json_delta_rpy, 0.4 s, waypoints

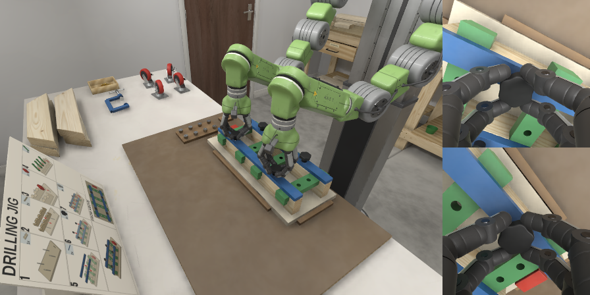R 585 -73 986, 0 0 -100, 79 -62 0, 8, tips 20 -11 144, 18 12 144, -18 11 144, -18 -12 144. L 585 137 985, 0 0 -100, 42 -91 0, 8, tips 20 11 145, 18 -13 145, -18 -12 145, -18 12 145. Base. Camera 997 521 1481, -40 -68 -61, -85 52 -1

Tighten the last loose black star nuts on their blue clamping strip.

{"right": {"position": {"x": 0.0, "y": 0.6, "z": 0.7}, "rotation": {"roll": 0.4, "pitch": 0.2, "yaw": -8.7}, "grip": 0.00, "thumb": {"thumb_x": -1.3, "thumb_y": 24.0, "thumb_z": -14.4}, "index": {"index_x": 1.0, "index_y": -37.0, "index_z": -24.0}, "middle": {"middle_x": 1.0, "middle_y": -35.0, "middle_z": -23.0}, "ring": {"ring_x": 1.0, "ring_y": 35.0, "ring_z": -22.0}}, "left": {"position": {"x": -0.3, "y": -1.8, "z": 0.6}, "rotation": {"roll": 0.0, "pitch": 0.0, "yaw": -8.5}, "grip": 0.00, "thumb": {"thumb_x": -2.7, "thumb_y": -23.1, "thumb_z": -13.1}, "index": {"index_x": 2.0, "index_y": 37.0, "index_z": -23.0}, "middle": {"middle_x": 2.0, "middle_y": 35.1, "middle_z": -23.0}, "ring": {"ring_x": 2.0, "ring_y": -35.1, "ring_z": -22.0}}, "base": {"forward": 0.2, "left": 0.1, "turn_left": 0.0}}
